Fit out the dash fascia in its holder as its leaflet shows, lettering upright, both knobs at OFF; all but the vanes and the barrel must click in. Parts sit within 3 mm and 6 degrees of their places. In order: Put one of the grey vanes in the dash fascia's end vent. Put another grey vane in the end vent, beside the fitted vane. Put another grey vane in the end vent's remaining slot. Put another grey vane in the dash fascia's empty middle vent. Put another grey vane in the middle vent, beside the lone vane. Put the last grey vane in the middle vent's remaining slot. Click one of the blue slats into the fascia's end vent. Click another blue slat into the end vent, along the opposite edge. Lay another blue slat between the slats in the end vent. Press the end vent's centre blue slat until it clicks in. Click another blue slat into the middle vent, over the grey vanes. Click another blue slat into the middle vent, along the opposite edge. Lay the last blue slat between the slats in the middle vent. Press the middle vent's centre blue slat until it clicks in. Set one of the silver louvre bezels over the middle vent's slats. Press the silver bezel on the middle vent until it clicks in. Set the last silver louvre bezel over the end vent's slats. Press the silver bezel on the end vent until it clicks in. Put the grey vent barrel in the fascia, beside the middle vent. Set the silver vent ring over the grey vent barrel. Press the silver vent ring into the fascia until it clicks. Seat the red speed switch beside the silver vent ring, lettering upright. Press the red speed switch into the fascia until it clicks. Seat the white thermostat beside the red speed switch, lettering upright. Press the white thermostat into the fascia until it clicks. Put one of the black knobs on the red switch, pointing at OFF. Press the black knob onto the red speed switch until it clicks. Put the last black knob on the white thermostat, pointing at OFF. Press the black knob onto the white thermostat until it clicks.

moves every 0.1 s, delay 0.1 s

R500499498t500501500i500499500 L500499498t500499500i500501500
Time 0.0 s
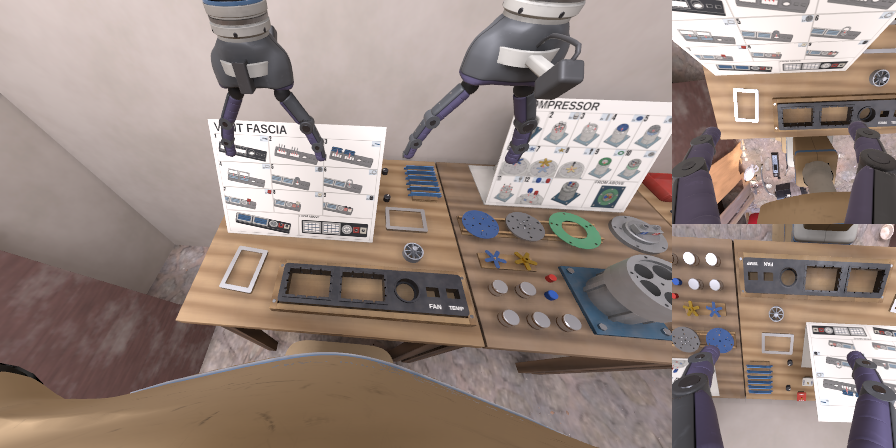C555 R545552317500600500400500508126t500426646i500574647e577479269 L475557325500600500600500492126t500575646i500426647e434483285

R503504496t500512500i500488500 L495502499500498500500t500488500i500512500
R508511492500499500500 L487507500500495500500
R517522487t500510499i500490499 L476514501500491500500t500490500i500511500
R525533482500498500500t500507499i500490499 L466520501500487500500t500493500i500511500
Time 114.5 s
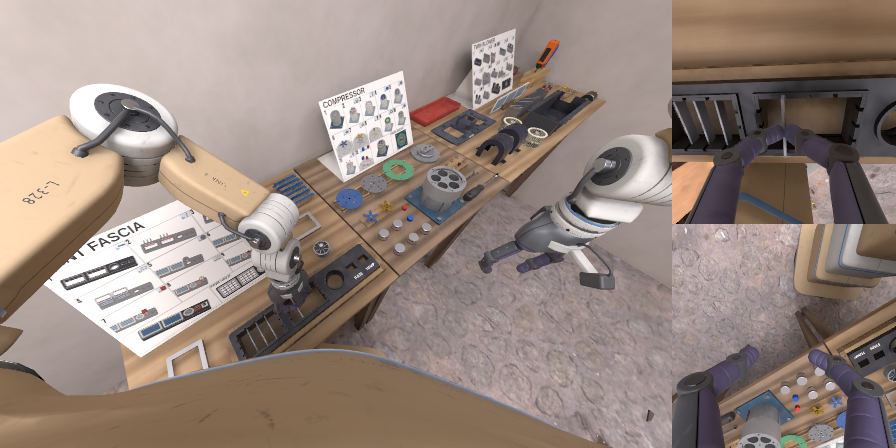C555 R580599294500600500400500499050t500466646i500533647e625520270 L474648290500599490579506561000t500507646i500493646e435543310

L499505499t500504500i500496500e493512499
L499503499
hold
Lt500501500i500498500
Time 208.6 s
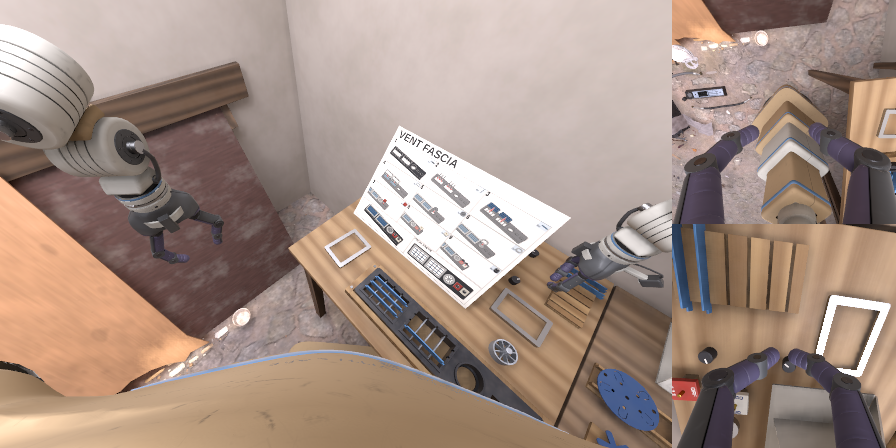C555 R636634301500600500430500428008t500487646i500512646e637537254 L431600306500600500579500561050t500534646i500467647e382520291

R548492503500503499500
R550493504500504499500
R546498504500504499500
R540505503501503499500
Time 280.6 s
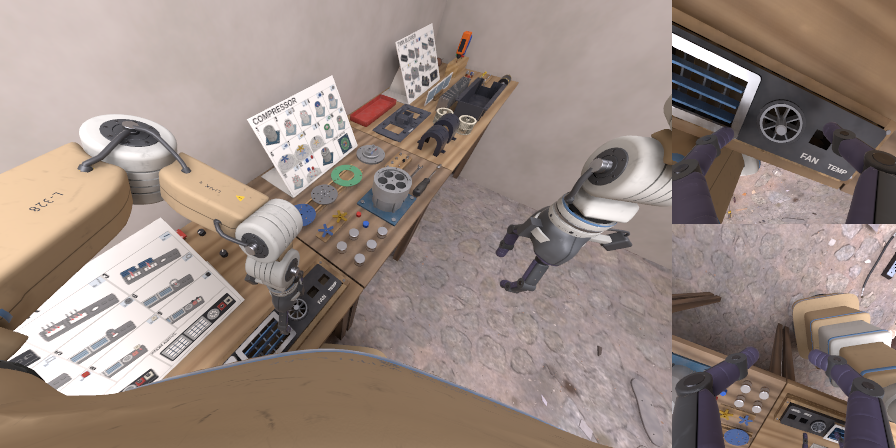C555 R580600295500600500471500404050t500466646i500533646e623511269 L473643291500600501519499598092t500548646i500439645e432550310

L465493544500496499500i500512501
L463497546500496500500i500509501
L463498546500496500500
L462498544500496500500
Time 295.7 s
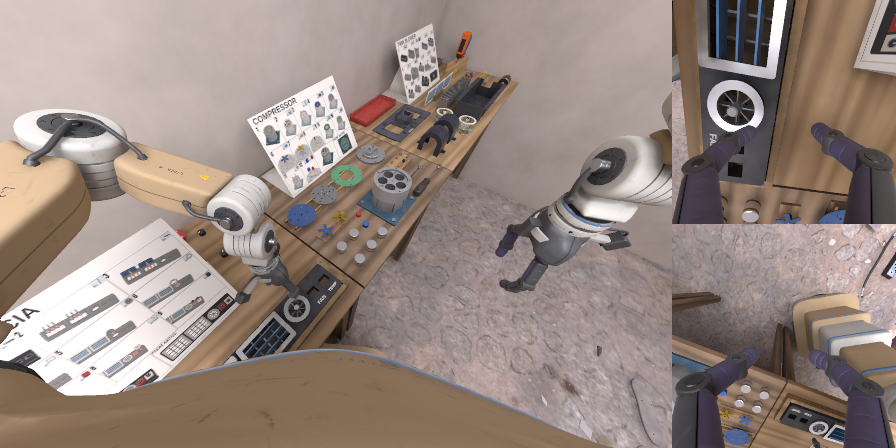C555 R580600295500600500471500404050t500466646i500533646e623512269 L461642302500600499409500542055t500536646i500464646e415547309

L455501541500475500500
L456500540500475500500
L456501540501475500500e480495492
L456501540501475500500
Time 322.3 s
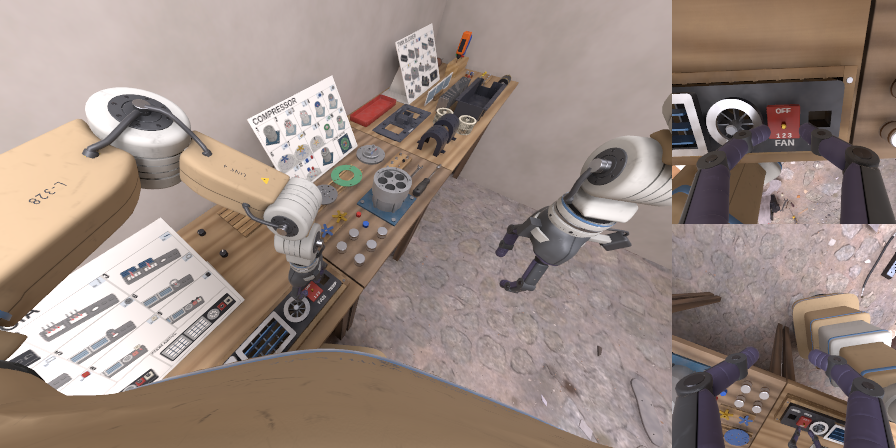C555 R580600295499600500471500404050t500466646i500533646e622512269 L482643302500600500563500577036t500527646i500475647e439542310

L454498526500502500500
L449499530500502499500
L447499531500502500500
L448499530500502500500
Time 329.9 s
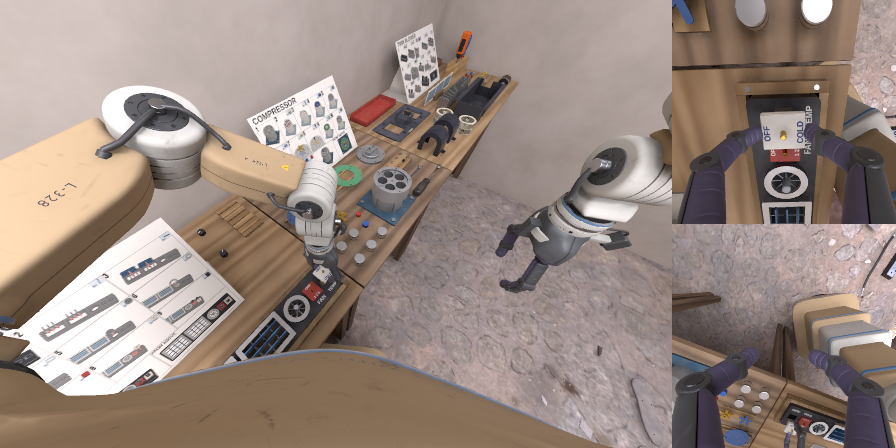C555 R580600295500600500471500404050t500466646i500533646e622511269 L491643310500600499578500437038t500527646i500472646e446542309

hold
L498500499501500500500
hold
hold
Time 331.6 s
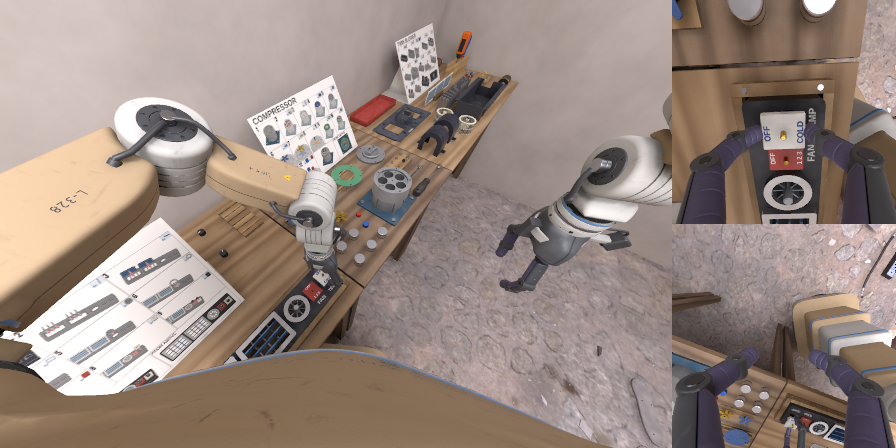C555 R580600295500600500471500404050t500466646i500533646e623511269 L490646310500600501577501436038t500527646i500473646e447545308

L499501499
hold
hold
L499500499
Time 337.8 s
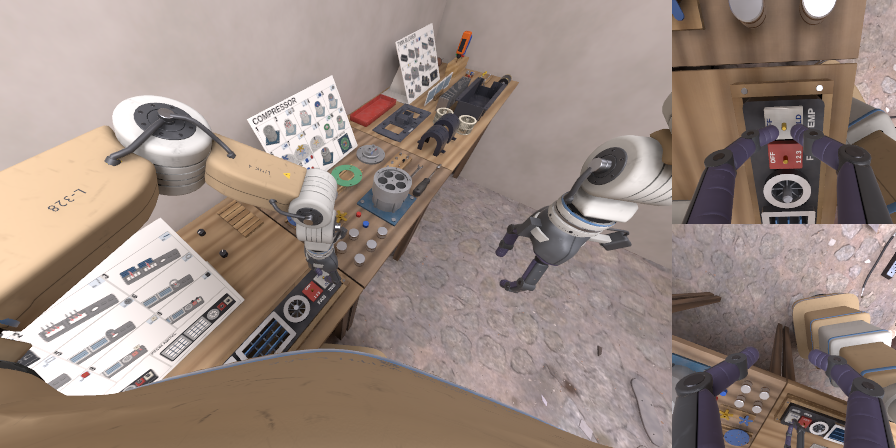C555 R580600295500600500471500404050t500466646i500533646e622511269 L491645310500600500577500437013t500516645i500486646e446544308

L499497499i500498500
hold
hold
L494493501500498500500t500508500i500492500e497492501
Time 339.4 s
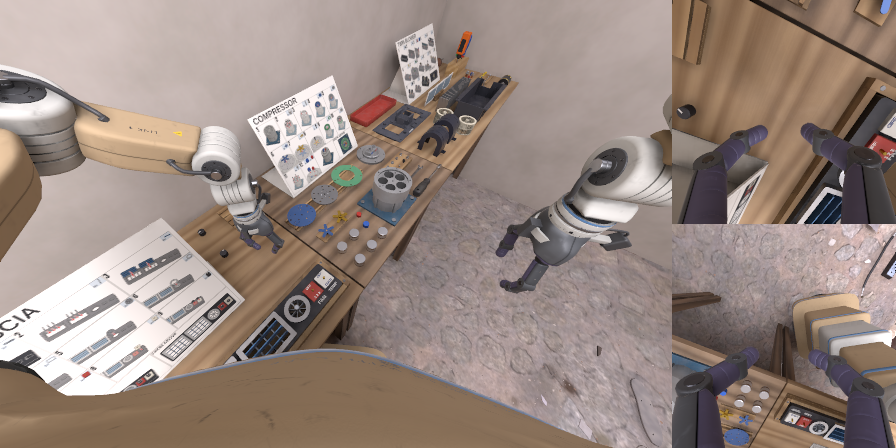C555 R580600295500600500471500404050t500466646i500533646e623512269 L450637326500600500598500478033t500525646i500476647e410536308

hold
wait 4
L500499499
hold
hold
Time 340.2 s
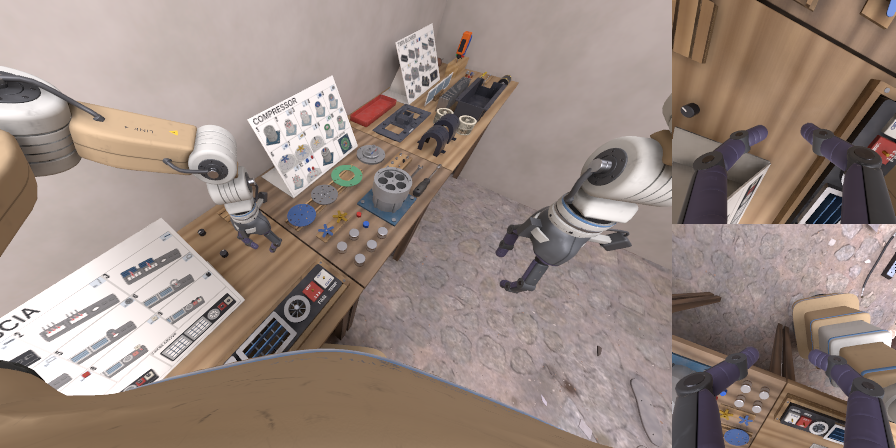C555 R580600295500600500471500404050t500466646i500533646e623512269 L449637327500600500598500479033t500525646i500476647e409536308

L500499499
R499504499e504521504 L500504499e499510500
R499512499e507543507 L500512498e497524499
R500520498e506547506 L499519498e495535499
R500520499e501533504 L499520499e496535499
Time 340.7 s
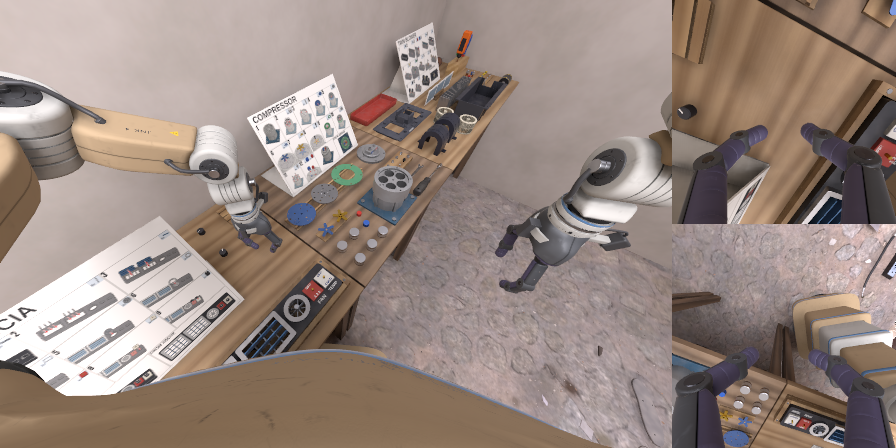C555 R580601295499600500471500404050t500466646i500533646e625518270 L450637327500600500598500479033t500525646i500476647e408538308

R499517499e499522502 L499518499e497532499
R499508498 L499509499e498524499
R499502498 Le499514499
L500498499
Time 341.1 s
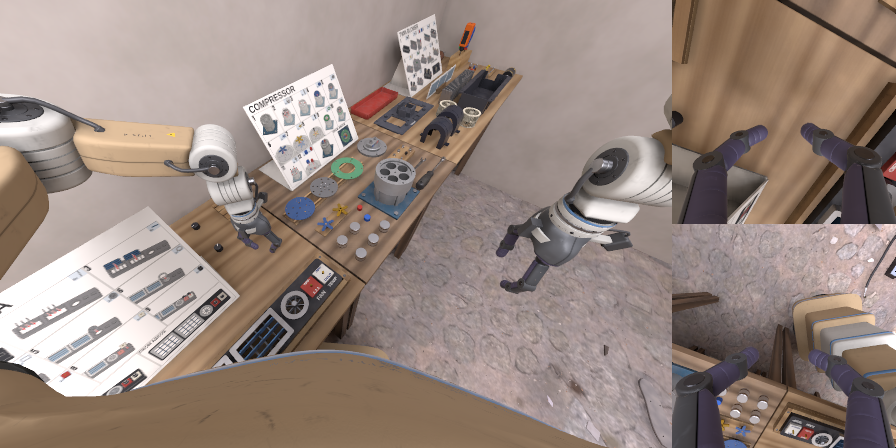C555 R580600294500600500471500404050t500466646i500533646e625520270 L449636326500600500598500479033t500525646i500476647e406543306

hold
hold
L492499502500497500500
L483497505500494500500
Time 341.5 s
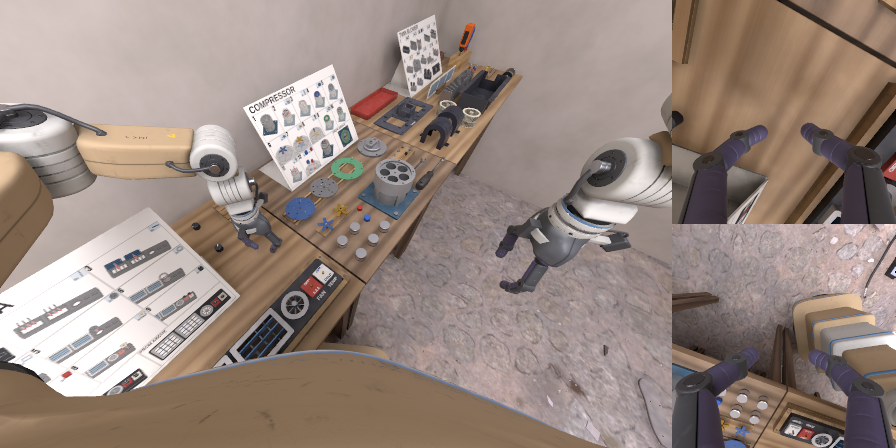C555 R580601294500600500471500404050t500466646i500533646e625520270 L449637327500600500598500479033t500525646i500476647e406544306

L469495510500490500500
L458494515500487500500
L451494518500484500500
L449493519500484500500
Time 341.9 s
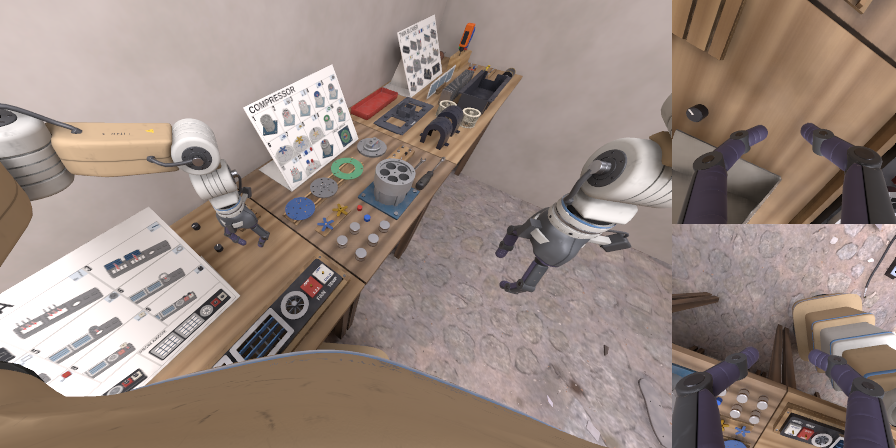C555 R580601294500600500471500404050t500466646i500533646e625520270 L438636331500600500600500492033t500525646i500476647e399543304

L447493519500483500500
L449494517499483500500
L458501508495485500500
L471507497491489499500e508500505
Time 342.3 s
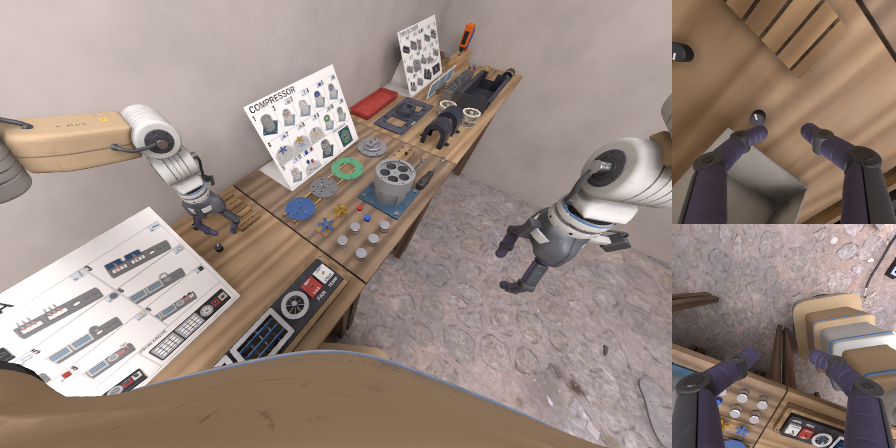C555 R580601294500600500471500404050t500466646i500533646e625520270 L417634339501600498599499516033t500525646i500476647e390541299

L485515490490494498500e514504509
L497517488492498498500e514510508
L502516490
L502512494
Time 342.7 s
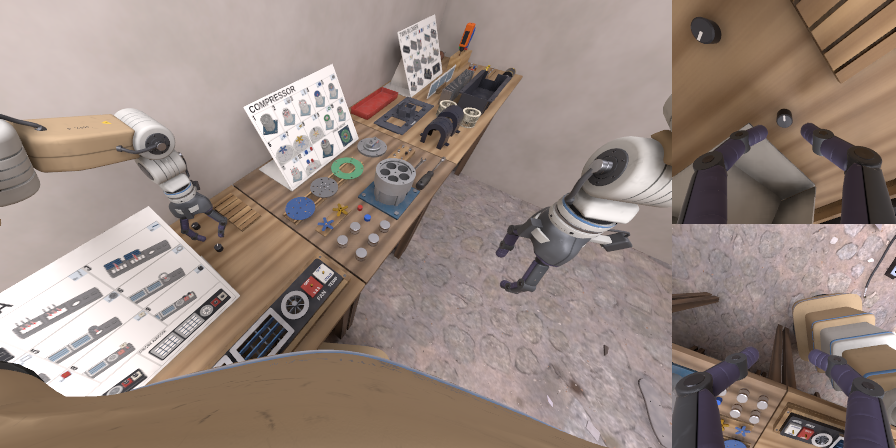C555 R580600294500600500471500404050t500466646i500533646e625520270 L410639336504599486596500527033t500525646i500475647e394543301

L501506497
hold
hold
hold
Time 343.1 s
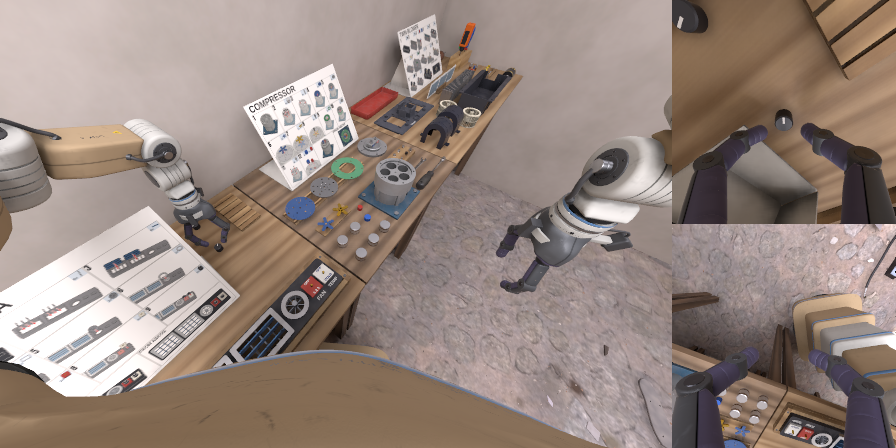C555 R580600294500600500471500404050t500466646i500533646e625520270 L410642335504599485596500526033t500525646i500475647e394545301

hold
L500505497500499500500
L501511495
L501513496
L500511497
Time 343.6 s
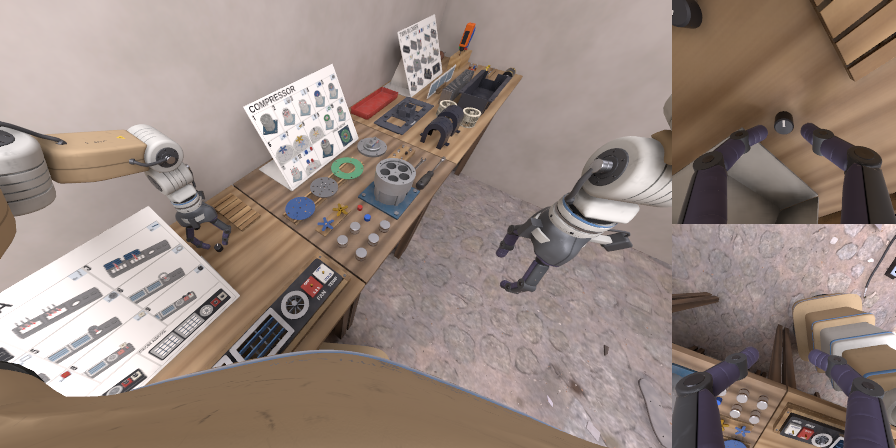C555 R580600294500600500471500404050t500466646i500533646e625520270 L410646334504599485596500527033t500525646i500475647e394547301

L500506498
hold
hold
hold
hold
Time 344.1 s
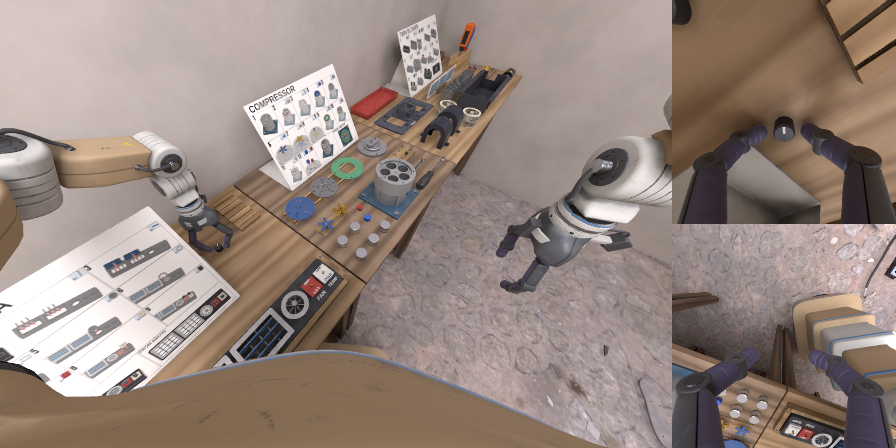C555 R580600294500600500471500404050t500466646i500533646e625520270 L410648334504599485596500527033t500525646i500475647e395549301

Lt500495500i500505500
hold
Lt500495500i500505500
Lt500495500i500505500
Lt500495500i500505500
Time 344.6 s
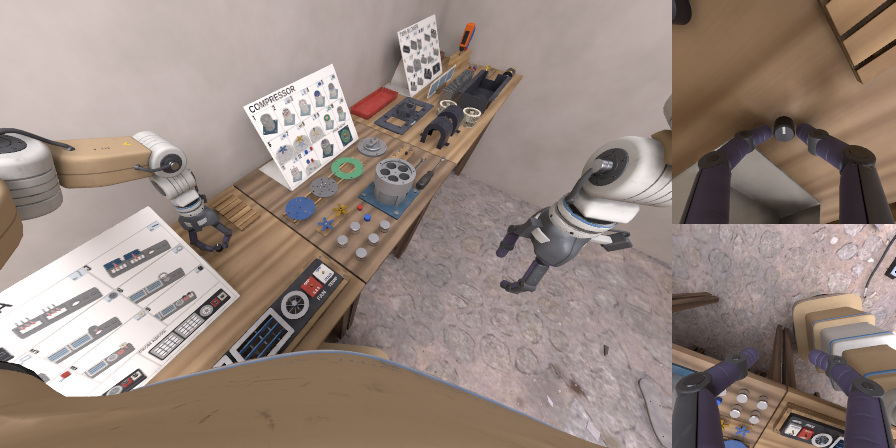C555 R580600294500600500471500404050t500466646i500533646e625520270 L410648334504599485596500527023t500520646i500480647e395549301

Lt500495500i500505500
L500499499t500497499i500505498
Lt500491496i500514494
Lt500485493i500523489
Lt500484493i500523490
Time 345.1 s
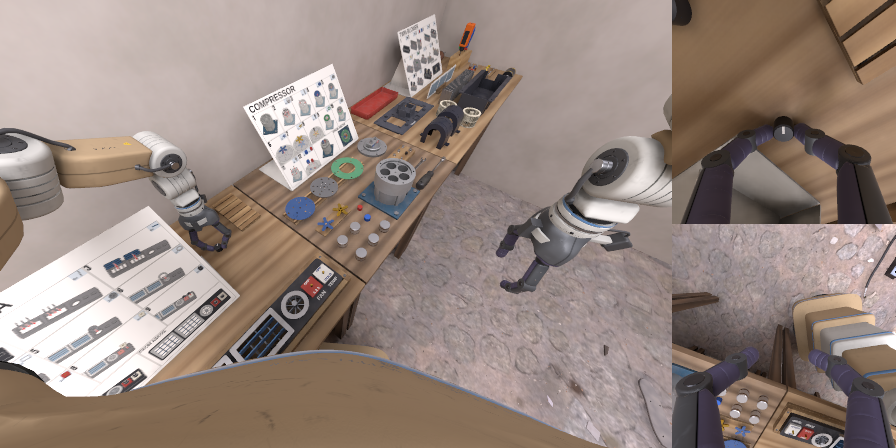C555 R580600294500600500471500404050t500466646i500533646e625520270 L410648334504599485596500527017t500517646i500483646e395549301

L500497498t500484493i500523490
L500490498
L500481500
L499469505502500501500
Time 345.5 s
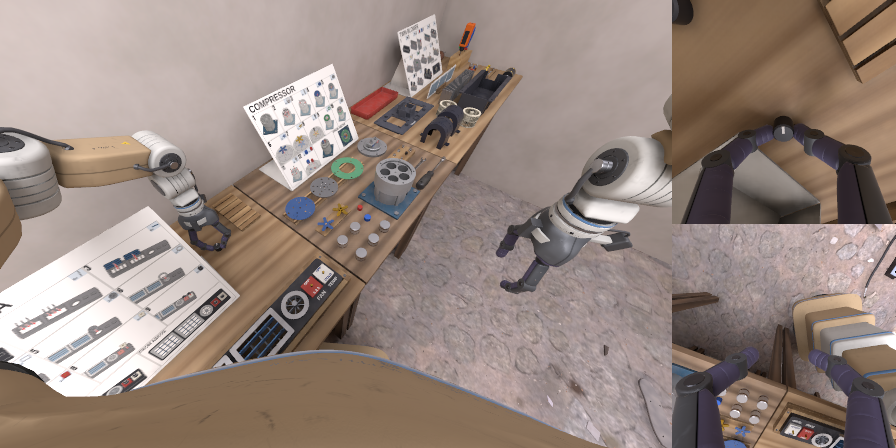C555 R580600294500600500471500404050t500466646i500533646e625520270 L410647334504599485596500527016t500516646i500484646e395548301

L500461509505500502500
L510466509509497503500
L524477504510493503500
L538488491506490501500
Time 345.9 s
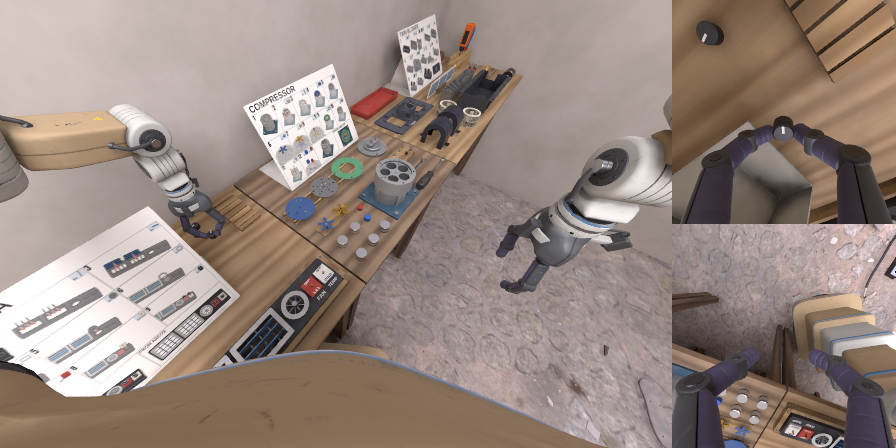C555 R580600294500600500471500404050t500466646i500533646e625520270 L411634338502600492596500529016t500516646i500484646e391540299

L547494479501489499500e509497506
L551498472498488498500e515497510
L551498471497488498500
L551499469496488498500e522502512
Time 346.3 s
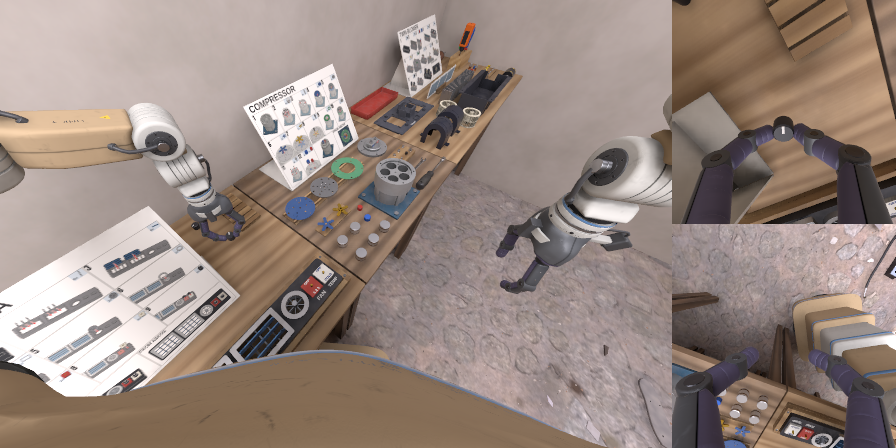C555 R580600294500600500471500404050t500466646i500533646e625520270 L429631332502600497590499543016t500516645i500484646e392538300

L550498470497488498500e525500513
L551498470497488498500e527502512
L550498471497488497500e529505512
L551498470497488497500
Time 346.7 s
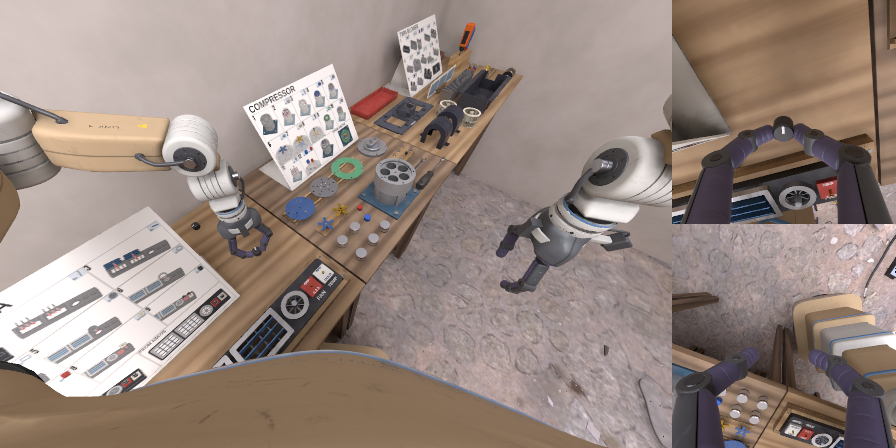C555 R580600294500600500471500404050t500466646i500533646e625520270 L450631320505600494582499557016t500516645i500484646e402538305

L550497471497488498500
L548500471497489498500
L544499474497490498500
L537500478498491498500
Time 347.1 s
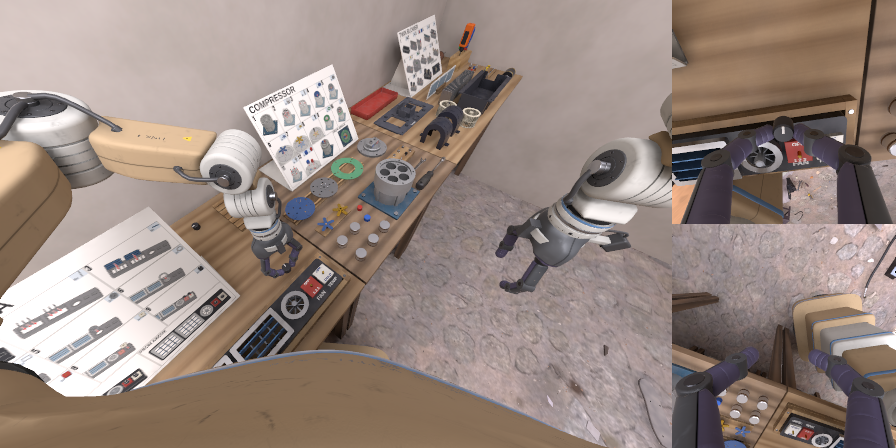C555 R580601294500600500471500404050t500466646i500533646e625520270 L471631308509599491571500570016t500516645i500484646e415542309

L529502483499493498500
L516506489499496499500
L506508495
L500505498
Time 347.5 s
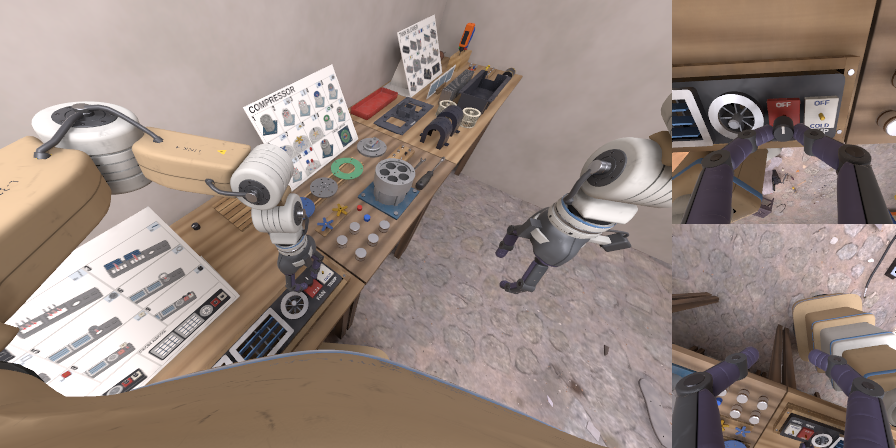C555 R580601294500600500471500404050t500466646i500533646e625520270 L483633301512599490564500577016t500516645i500484646e425546310

L499501499
hold
L499499499
hold
L499500499500499499500
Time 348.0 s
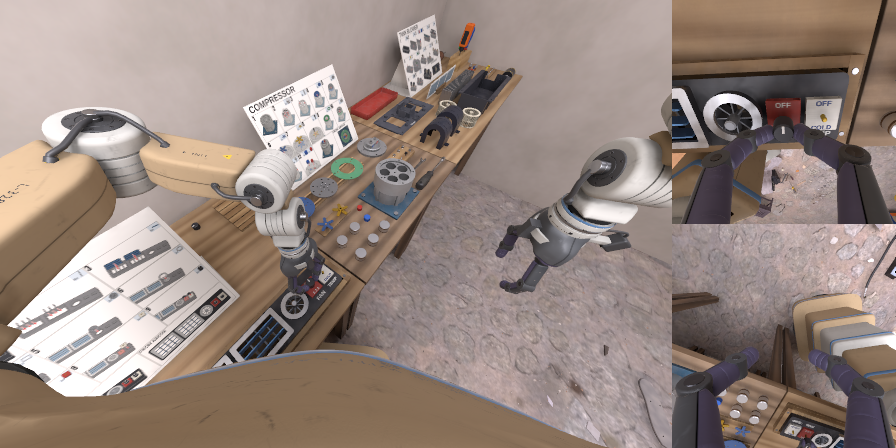C555 R580601294500600500471500404050t500466646i500533646e625520270 L484634301512599490564500577016t500516645i500484646e426547310

L499502500
L499502499
L499501499
L500501499
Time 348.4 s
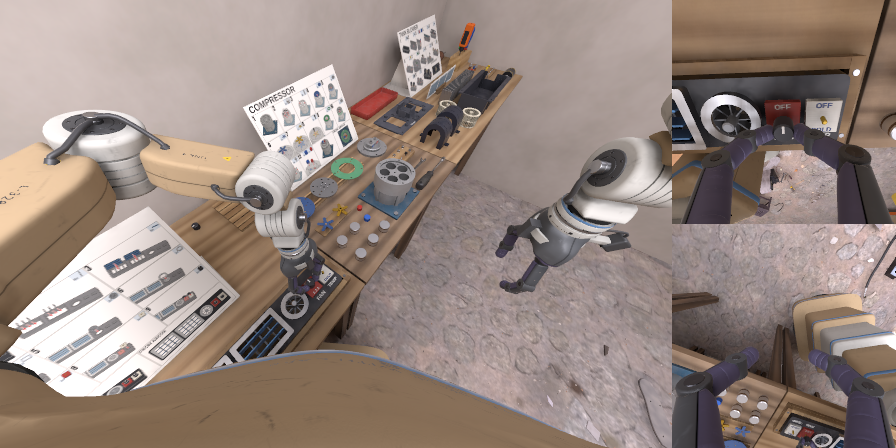C555 R580601294500600500471500404050t500466646i500533646e625520270 L484635301513599490563500578016t500516645i500484646e425548310

L499502499
hold
hold
hold
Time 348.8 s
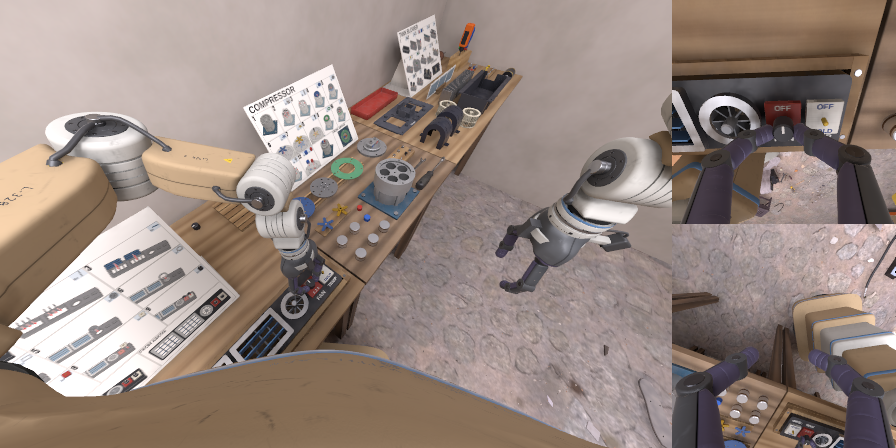C555 R580601295500600500471500404050t500466646i500533646e625520270 L484636301513599490563500578016t500516645i500484646e425549310

hold
hold
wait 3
L499501499t500492497i500512496
L499503499t500499500i500501500
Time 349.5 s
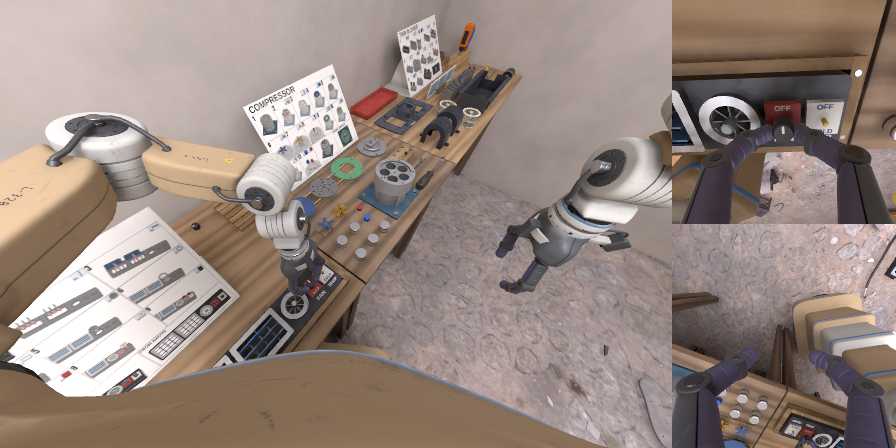C555 R580601294500600500471500404050t500466646i500533646e625520270 L484636301513599490563500578016t500516645i500484646e425549310

Lt500502500i500498500
L499500499t500504500i500496500
Lt500508500i500494500
Lt500507500i500494500
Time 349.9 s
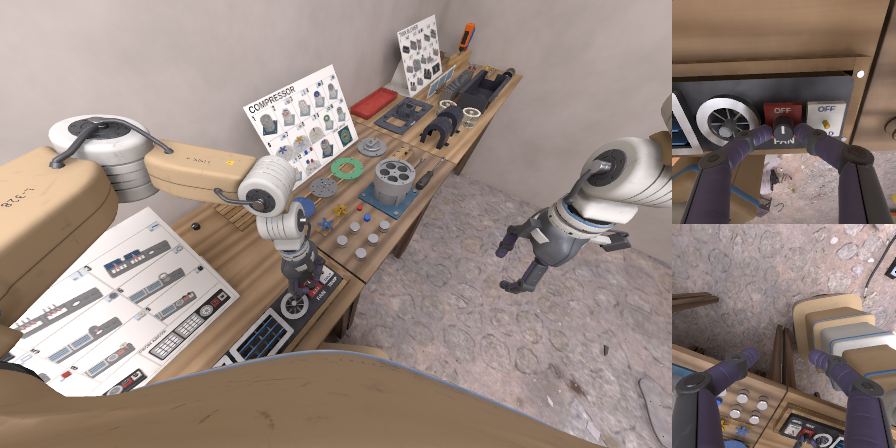C555 R580601294500600500471500404050t500466646i500533646e625520270 L484637301513599490563500578023t500520646i500480646e425549310

Li500496500
hold
L499498499
L499491499
L498484498
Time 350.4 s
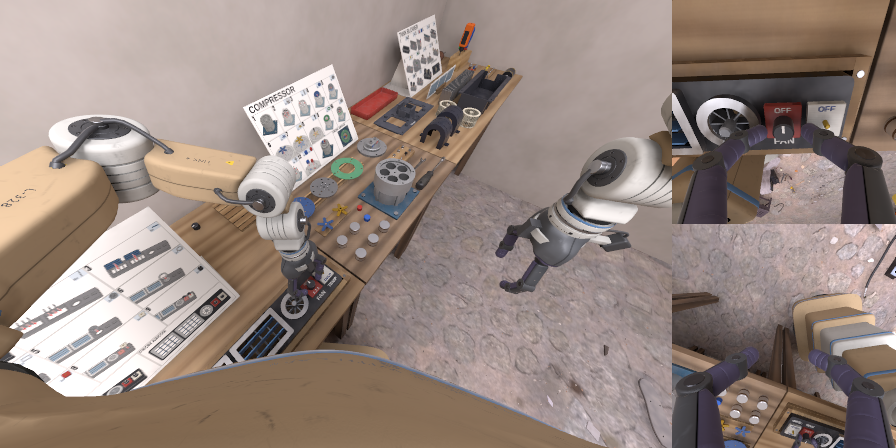C555 R580601294500600500471500404050t500466646i500533646e625520270 L484637301513599490563500578034t500525646i500475647e425549310

L493485492
L488491487
L488498487
L491503491
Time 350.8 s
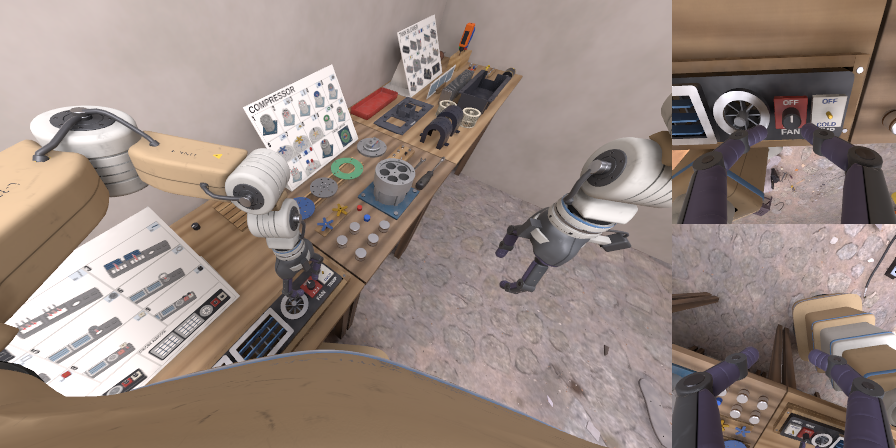C555 R580601294499600500471500404050t500466646i500533646e625520270 L481632298513599490563500578034t500525646i500475647e422547310

L495506495
L498507498
L499508499
L498509498t500501501
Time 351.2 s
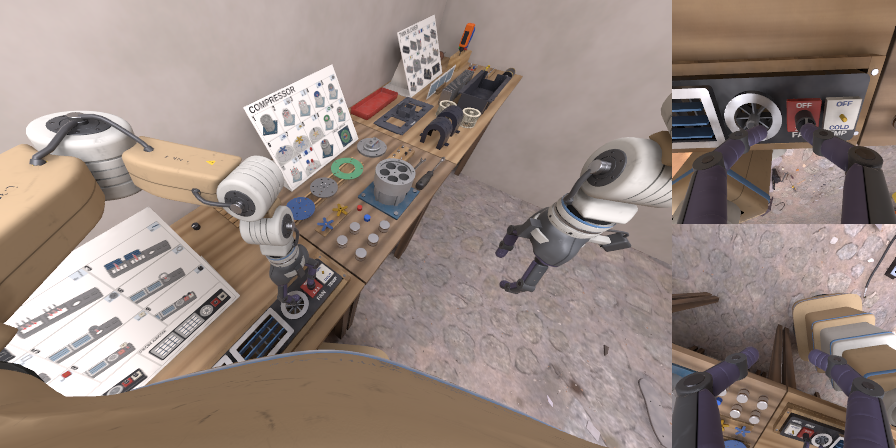C555 R580601295500600500471500404050t500466646i500533646e625520270 L480634297513599490563499578033t500525645i500475647e421548310

L498509497499500501500
L497507497t500503502
L497501497t500504503
L497494497
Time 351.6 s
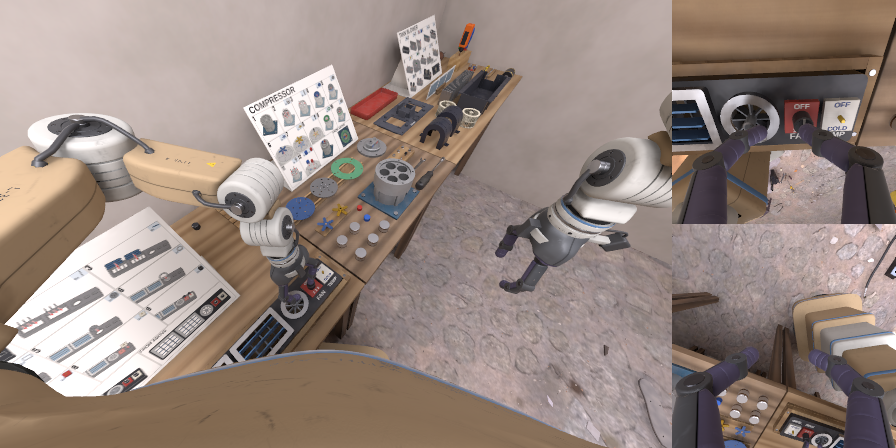C555 R580601295500600500471500404050t500466646i500533646e625520271 L480635297514599492563498578031t500523644i500475647e420549310

L498490497t500504503
L499488498t500501501
Lt500499499
L500496499
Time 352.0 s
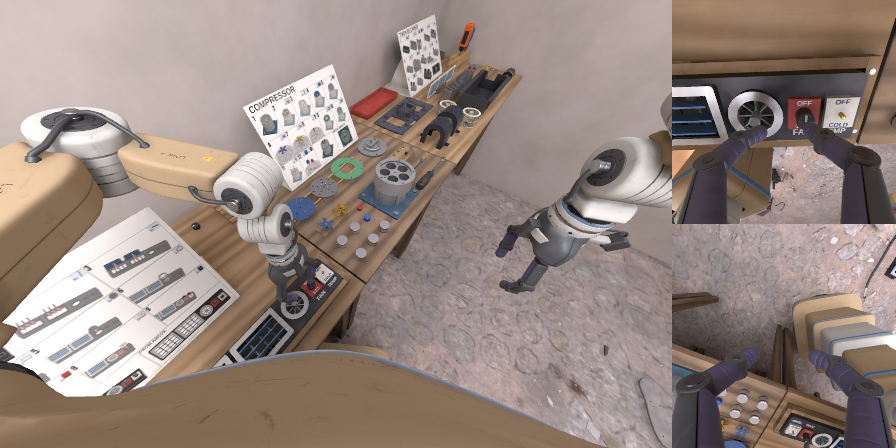C555 R580601295500600500471500404050t500466646i500533646e625520270 L479632296513599490563500578036t500528648i500475647e421546310

Lt500499499
hold
L497499500t500499500
L490499505500498500500
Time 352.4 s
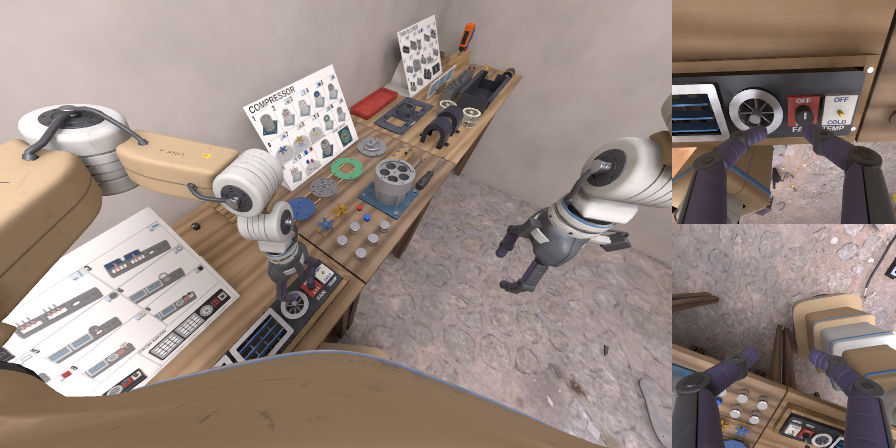C555 R580601295500600500471500404050t500466646i500533646e625520270 L479631296512599490563500578034t500526646i500475647e421546310

L481499512500495501500
L468499522501491502500
L458500529501488502500e466492493
L451500534501487503500
